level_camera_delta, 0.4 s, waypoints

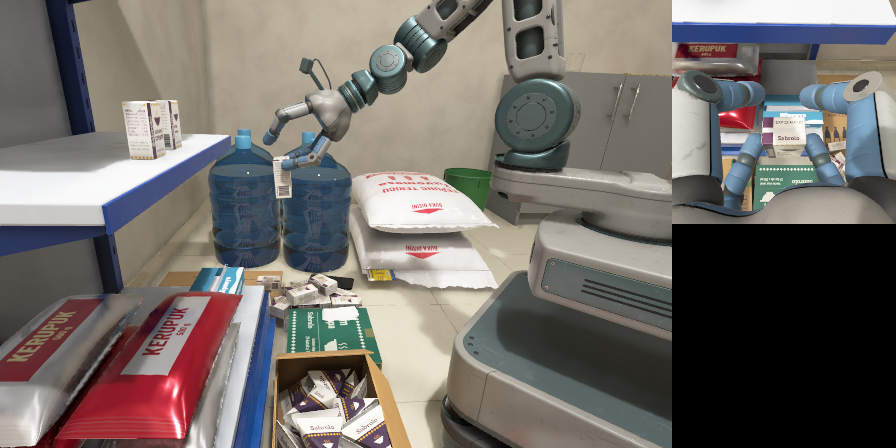R -110 103 743, -81 59 -6, 35 56 75, 62, tips 0 -38 156, 34 0 155, 0 44 157, -43 0 157. Camera 644, 1 33 94, 100 -4 0

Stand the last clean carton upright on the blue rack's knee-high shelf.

R451393493500499507485t500500500i500500500m500490497r510500497
